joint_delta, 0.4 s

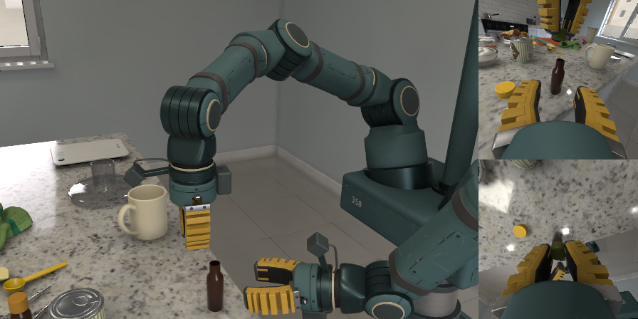R joints -11 64 29 57 -45 77 -128, 657 60 139, 0 0 -100, -16 -99 0, 17. L joints 31 50 16 123 123 55 -17, 574 118 60, 76 -64 -14, -65 -76 0, 50. Torso joints 151. Camera 851 638 500, -40 -84 -36, -91 42 1

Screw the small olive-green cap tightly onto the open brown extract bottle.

R515492546534469511367489 L489521502477509495498499
